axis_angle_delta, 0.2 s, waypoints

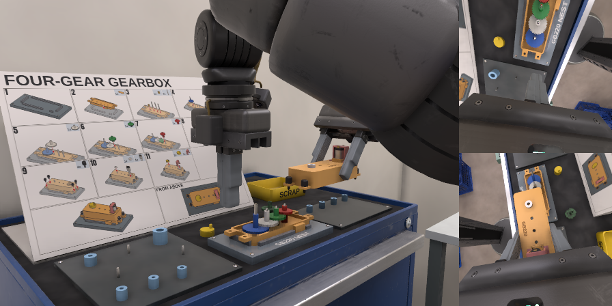R 483 83 99, -22 53 -82, 92 39 0, 53. L 393 299 89, 0 -1 -100, -92 -39 0, 0. Camera -103 466 229, 94 -32 -15, -32 -95 0

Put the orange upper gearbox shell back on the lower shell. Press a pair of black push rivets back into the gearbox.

right position: -0.6 2.7 0.0; rotation: 0.97 0.08 -0.24 0.1; gripper: 4.4
left position: -0.1 0.2 -1.2; rotation: 0.84 0.53 0.05 0.3
